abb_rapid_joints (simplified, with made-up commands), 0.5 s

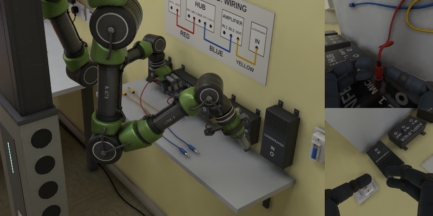R joints 42 -12 142 0 -98 -92, 410 -393 258, 72 22 -66, 23 82 53, 23, tips 0 -21 129, 12 19 131, -12 19 131. L joints 8 12 86 9 -91 -94, 576 166 79, 14 -74 -66, 6 67 -74, 24, tips 0 21 130, 12 -20 131, -12 -20 131. Torso joints 682. Base. Camera -520 -1276 1070, 50 71 -50, 82 -57 1
T_ROB_R: MoveAbsJ [41.8,-11.8,142.2,0.4,-97.9,-92.1], v10, fine, tool0;
T_ROB_R: g_MoveTo 23.1;
T_ROB_R: Set_thumb [0.0,-20.7,129.2];
T_ROB_R: Set_index [11.5,19.5,130.5];
T_ROB_R: Set_middle [-11.5,19.5,130.5];
T_ROB_L: MoveAbsJ [7.9,12.4,85.9,9.1,-90.5,-94.1], v10, fine, tool0;
T_ROB_L: g_MoveTo 24.4;
T_ROB_L: Set_thumb [0.0,21.4,129.7];
T_ROB_L: Set_index [11.5,-20.0,130.9];
T_ROB_L: Set_middle [-11.5,-20.2,131.0];
Set_torso [682.4];
Set_base [0.0,0.0,0.0];

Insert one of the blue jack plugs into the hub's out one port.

T_ROB_R: MoveAbsJ [41.8,-11.7,142.2,0.3,-97.9,-92.1], v10, fine, tool0;
T_ROB_R: g_MoveTo 23.3;
T_ROB_R: Set_thumb [0.0,-20.9,129.3];
T_ROB_R: Set_index [11.5,19.8,130.7];
T_ROB_R: Set_middle [-11.5,19.8,130.7];
T_ROB_L: MoveAbsJ [8.5,5.9,103.6,6.4,-98.3,-105.5], v150, fine, tool0;
T_ROB_L: g_MoveTo 24.3;
T_ROB_L: Set_thumb [0.0,21.1,129.8];
T_ROB_L: Set_index [11.5,-19.9,131.2];
T_ROB_L: Set_middle [-11.5,-20.0,131.1];
Set_base [0.3,0.0,0.0];
